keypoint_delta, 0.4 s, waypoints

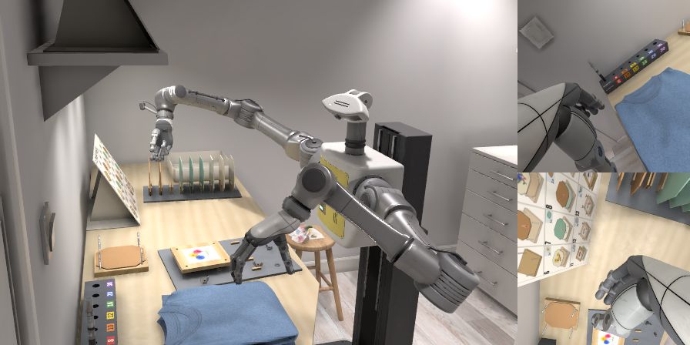R -374 502 1808, -13 39 -91, 13 92 38, 22, tips 15 31 134, 26 69 135, 7 70 135, -11 43 71. L 24 543 1010, 0 100 0, 96 -1 27, 104, tips 9 10 133, 25 -112 135, 7 -113 135, -11 -113 131. Base. Camera 772, 1 30 95, 100 -2 0

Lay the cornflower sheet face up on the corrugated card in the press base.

R501500502500495499501503502t499499501i499501499r500500499 L502498503499501499499500499 B502502496
